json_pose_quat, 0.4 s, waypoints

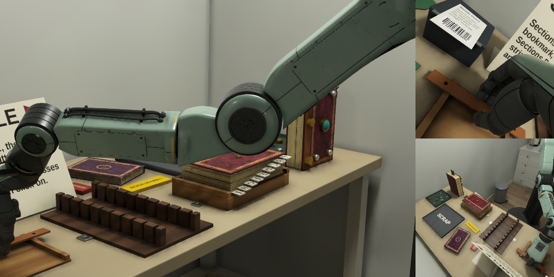R 364 698 26, 1 0 -100, 79 62 0, 18, tips 19 39 149, 31 76 150, 8 76 150, -13 49 73. Base. Camera -849 543 535, 95 -18 -26, -18 -98 1
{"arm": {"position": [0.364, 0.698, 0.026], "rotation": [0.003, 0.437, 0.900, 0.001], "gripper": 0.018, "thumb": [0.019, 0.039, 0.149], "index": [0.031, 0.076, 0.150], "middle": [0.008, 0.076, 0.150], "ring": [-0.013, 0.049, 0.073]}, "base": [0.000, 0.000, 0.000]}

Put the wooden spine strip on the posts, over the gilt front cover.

{"arm": {"position": [0.364, 0.697, 0.040], "gripper": 0.003, "thumb": [0.021, 0.052, 0.145], "index": [0.030, 0.069, 0.148], "middle": [0.008, 0.070, 0.148], "ring": [-0.013, 0.050, 0.069]}}
